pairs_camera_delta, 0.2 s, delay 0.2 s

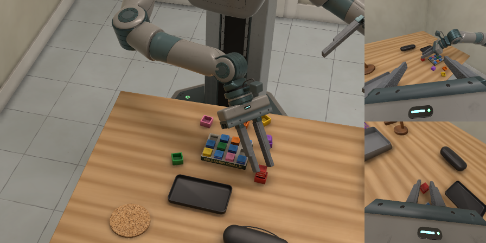R 203 110 1538, 32 95 5, -89 32 -32, 30. L 409 -129 1514, -76 65 -5, -62 -68 40, 128. Camera 1204, -1 -72 -69

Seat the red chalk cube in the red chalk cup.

R: position x=+0 y=+12 z=+12 grip=-4 | L: position x=+0 y=+0 z=+0 rotation rx=-0.1 ry=+0.0 rz=+0.0
